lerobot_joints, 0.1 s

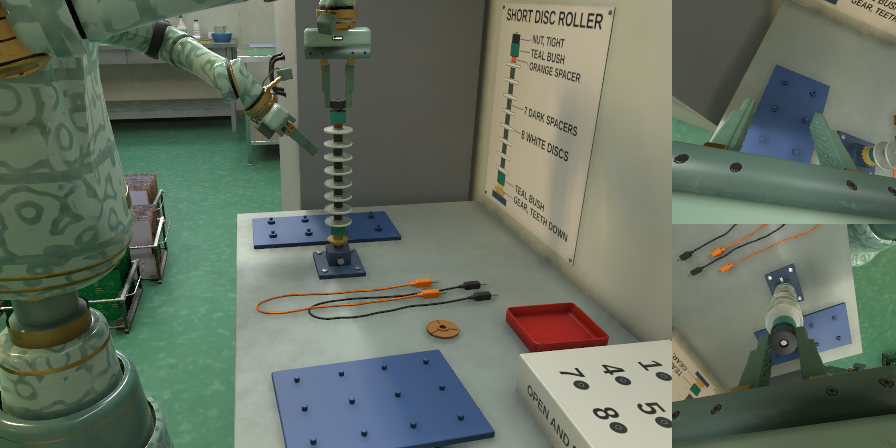R joints 108 -3 -100 61 139 -105 21, 519 45 326, 1 0 -100, -96 27 -1, 27. L joints 75 60 -94 123 44 -77 -75, 514 256 195, 72 2 -69, 3 -100 1, 63. Torso joints 375. Base. Camera 211 -945 501, 27 89 -37, 96 -29 0
{"right_j1.pos": 108.5, "right_j2.pos": -3.0, "right_j3.pos": -100.2, "right_j4.pos": 60.6, "right_j5.pos": 139.4, "right_j6.pos": -105.3, "right_j7.pos": 20.8, "right_grip.pos": 24, "left_j1.pos": 75.5, "left_j2.pos": 59.6, "left_j3.pos": -94.4, "left_j4.pos": 122.9, "left_j5.pos": 44.1, "left_j6.pos": -77.0, "left_j7.pos": -74.7, "left_grip.pos": 57, "t1.pos": 374.7, "forward.pos": 0.0, "left.pos": 0.0, "turn_left.pos": 0.0}

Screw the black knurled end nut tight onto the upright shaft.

{"right_j1.pos": 111.2, "right_j2.pos": -3.1, "right_j3.pos": -104.9, "right_j4.pos": 61.3, "right_j5.pos": 142.2, "right_j6.pos": -101.1, "right_j7.pos": 43.5, "right_grip.pos": 20, "left_j1.pos": 75.5, "left_j2.pos": 59.6, "left_j3.pos": -94.4, "left_j4.pos": 123.0, "left_j5.pos": 44.1, "left_j6.pos": -77.1, "left_j7.pos": -74.6, "left_grip.pos": 57, "t1.pos": 374.7, "forward.pos": 0.0, "left.pos": 0.0, "turn_left.pos": 0.0}
